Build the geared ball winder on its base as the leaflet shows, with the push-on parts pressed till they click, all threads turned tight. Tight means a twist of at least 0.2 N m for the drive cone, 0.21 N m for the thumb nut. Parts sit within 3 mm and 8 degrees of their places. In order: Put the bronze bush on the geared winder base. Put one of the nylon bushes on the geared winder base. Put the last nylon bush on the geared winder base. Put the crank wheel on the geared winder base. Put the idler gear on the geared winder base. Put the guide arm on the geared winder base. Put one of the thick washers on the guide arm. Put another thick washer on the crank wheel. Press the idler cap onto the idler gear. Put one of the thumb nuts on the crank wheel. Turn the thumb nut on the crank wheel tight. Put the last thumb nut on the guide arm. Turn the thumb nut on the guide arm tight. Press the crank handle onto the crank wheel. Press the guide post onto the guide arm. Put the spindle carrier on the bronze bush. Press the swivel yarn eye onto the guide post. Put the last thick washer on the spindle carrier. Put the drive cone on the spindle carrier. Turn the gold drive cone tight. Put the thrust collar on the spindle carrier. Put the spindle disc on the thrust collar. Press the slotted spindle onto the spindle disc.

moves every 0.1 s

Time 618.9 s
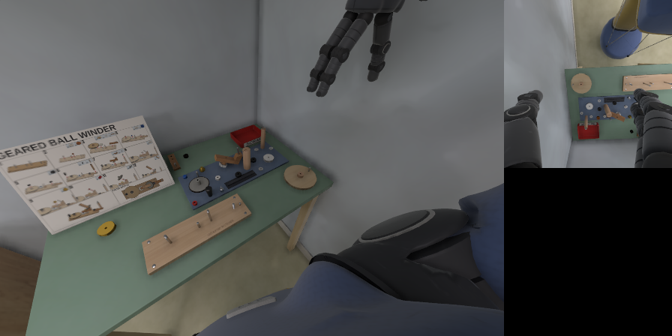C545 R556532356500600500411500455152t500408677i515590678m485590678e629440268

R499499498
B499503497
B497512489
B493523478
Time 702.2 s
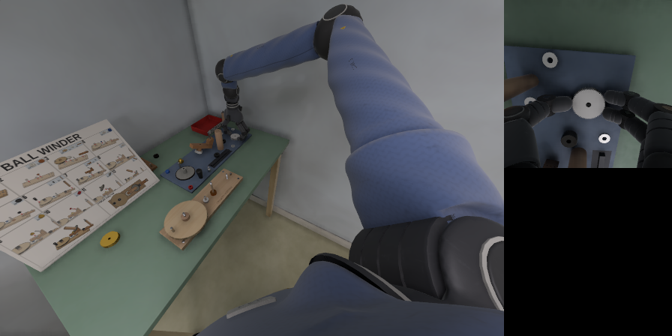C545 R476639457500600500587500450048t500464658i515535660m485535660e558516395

hold
Rt500504500i500495500m500495500
Rt500499500i500500499m500499499
Rt500502499i500498499m500497498
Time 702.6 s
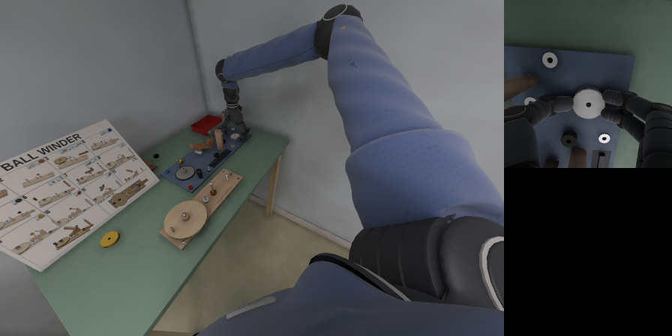C545 R476639457500600500587500450044t500466659i515531660m485532661e558516395

R499499499500501500500t500504498i500497498m500496498
Rt500505498
Rt500507498i500494499m500494499
Ri500495499
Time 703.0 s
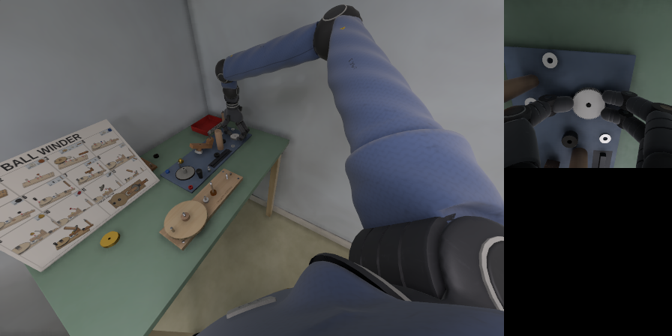C545 R476639457500600500586500449042t500466658i515531659m485532660e558516395

hold
Rm500493498
R500494499
R500488499
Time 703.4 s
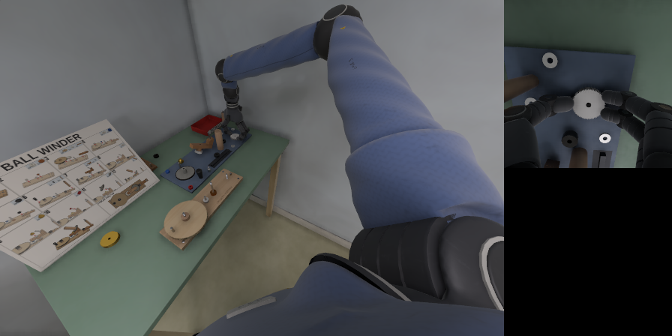C545 R476639457500600500586500449042t500467659i515530660m485531660e558516395

R499480499
R499472498
R500464498
R500458499
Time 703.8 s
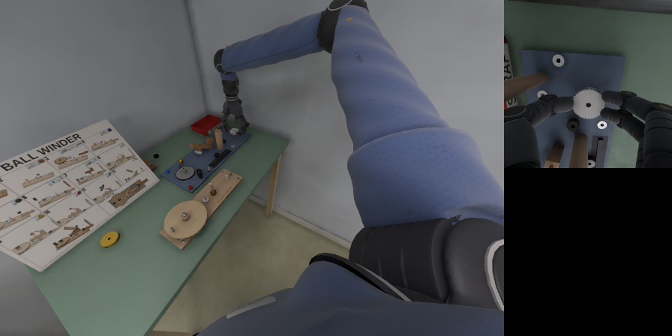C545 R476628457500600500586500449042t500467659i515530660m485531660e560511393

R498452494e498477492
R496449484e501473490
R493456467e507476490
R490474450e513486493
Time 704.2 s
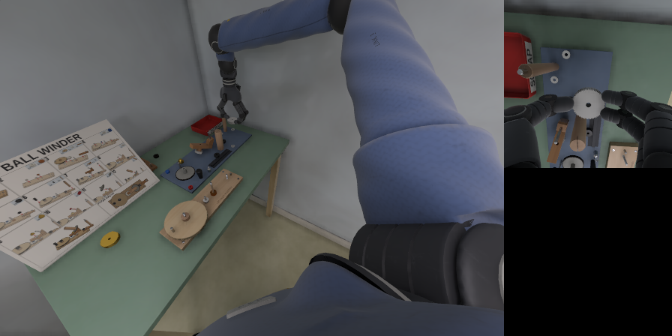C545 R474609451500600501586501449042t500467659i515530660m485531660e563499388

R489489440e514493495
R488497437e513497497
R487499435e509498498
R487499434498500500500e507498498
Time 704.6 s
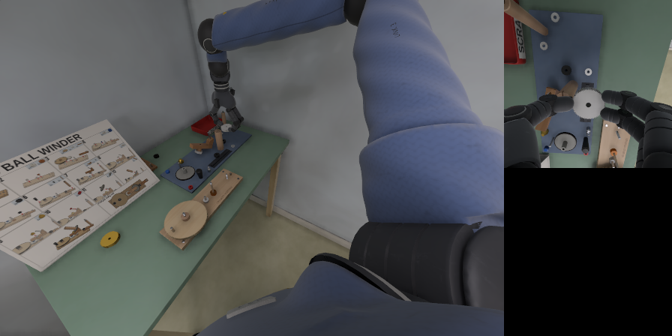C545 R470607429500600502586501449042t500467659i515530660m485531660e568496386

R488499434e504500499
R488499435e501499499
R487499435e497498500
R487499434e493498500
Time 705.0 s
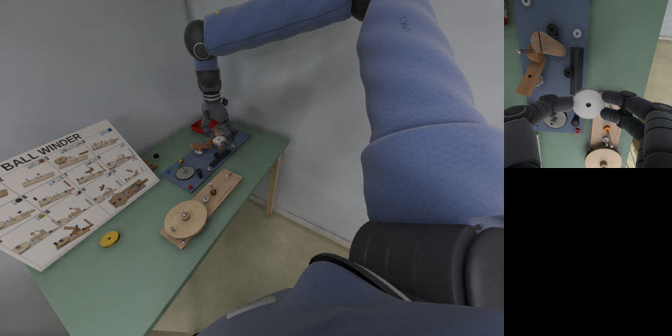C545 R465606402500600501586501449042t500467659i515530660m485531660e569493385

R487499434e491498501
R488499435e487498501
R487499435e483497501
R487500434e479496500
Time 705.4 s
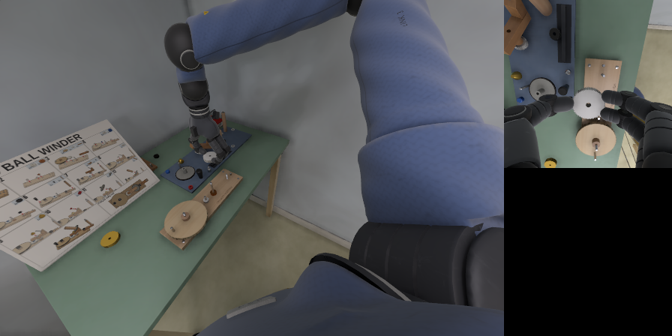C545 R460606372500600502586501449042t500467659i515530660m485531660e562491385

R488505438e477500502
R490514446e476506505
R492525459e477514508
R495532476e482521511
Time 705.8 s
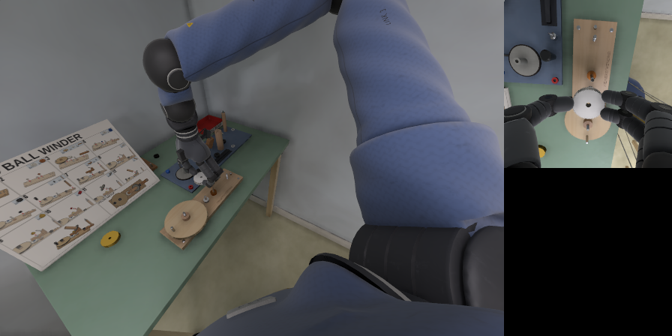C545 R456612350500600502586500449042t500467659i515530660m485531660e551491386

R499533489e489524511
R500528495e494521510
R500520497e497517507
R499513498e499510505
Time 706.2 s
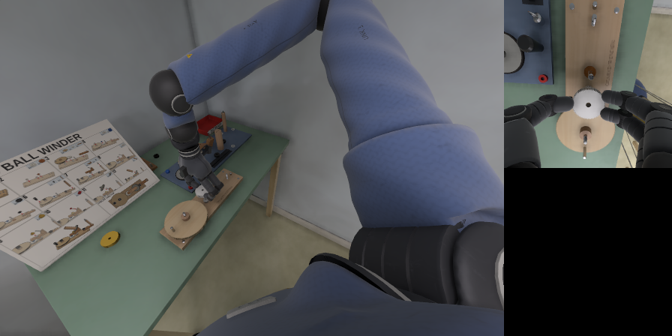C545 R455624347500600500586500449042t500467659i515530660m485531660e546499389

R499507499e500507503
hold
R500499499
hold
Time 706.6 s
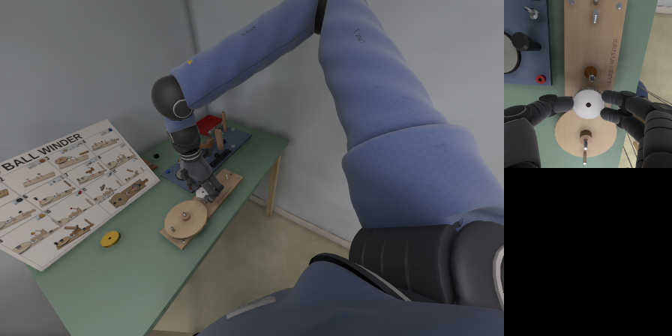C545 R455627348500600500586500449042t500467659i515530660m485531660e545500390

hold
hold
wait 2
R500502499500500501500
R500505499
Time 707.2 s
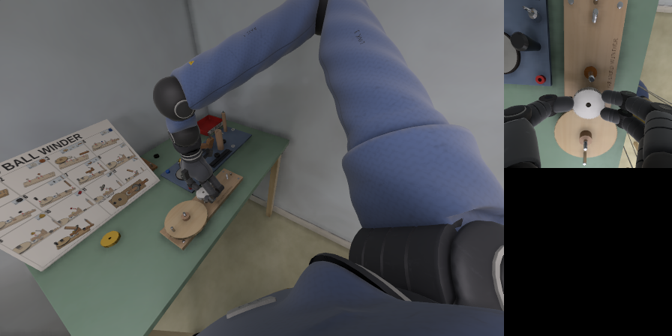C545 R455627348499600500586501449042t500467659i515530660m485531660e546501390

R500506499500500501500
R499505498500500502500
R500504498
R500503498
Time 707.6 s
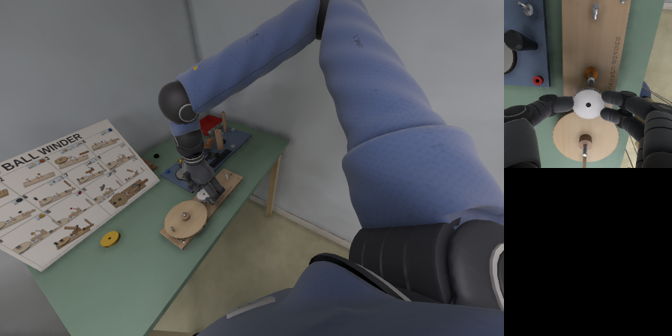C545 R455630348498600500586502449042t500467659i515530660m485531660e547503391

R499503499
R499503499
R500502499
hold
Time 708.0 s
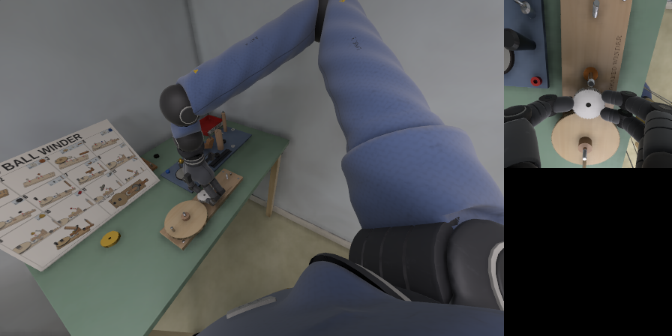C545 R455632348498600500586502449042t500467659i515530660m485531660e547504392

hold
R499498498
hold
hold
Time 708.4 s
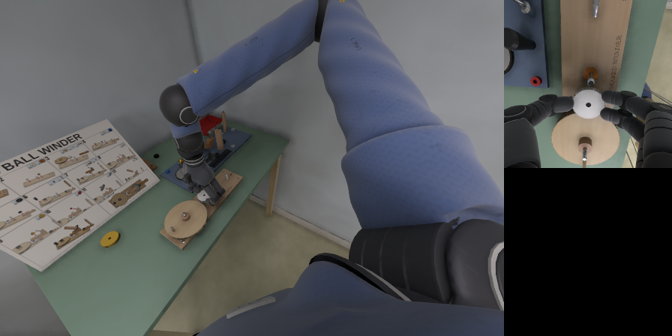C545 R455631348498600500586502449042t500467659i515530660m485531660e547505392

R499504499
R499508499
R499509499
R500507498
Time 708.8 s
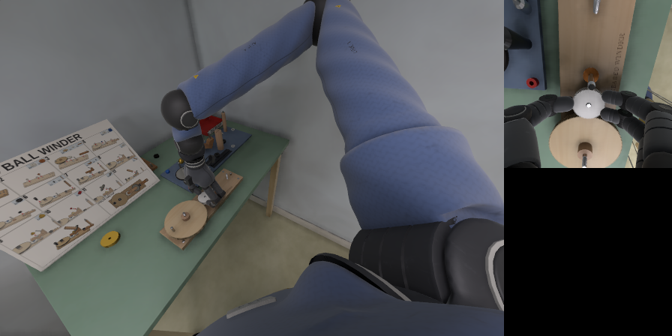C545 R455635348498600500586502450042t500467659i515530660m485531660e546507392

R500504498
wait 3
Rt500503499i500498500m500497499
Rt500501500i500499500m500499500
Rt500498500i500502500m500502500
Rt500497500i500503500m500503500
Ri500503500
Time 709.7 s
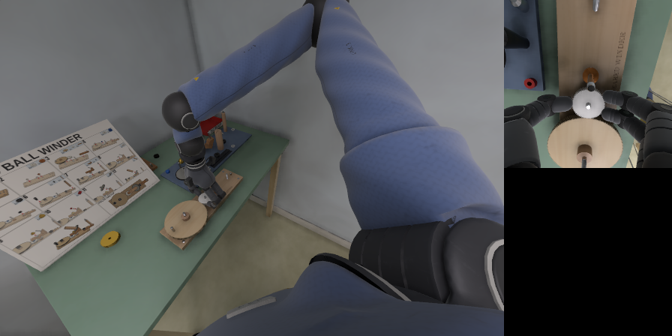C545 R455636348498600500586502449046t500464659i515532660m485533660e545508393

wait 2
Ri500501500
hold
Rt500501500
hold
R499495499t500498506i500509513m500509512
R499489499t500488516i500516517m500515517
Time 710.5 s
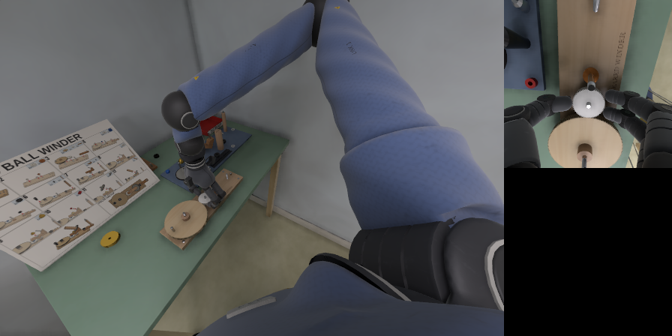C545 R455634348498600500586502449055t500462662i515539667m485539667e546507392

R499481499t500475516i500524515m500524515e504486494
R499473499t500475511m500517506
R498464500500501500500i500514502m500515502
R497458502500504499500
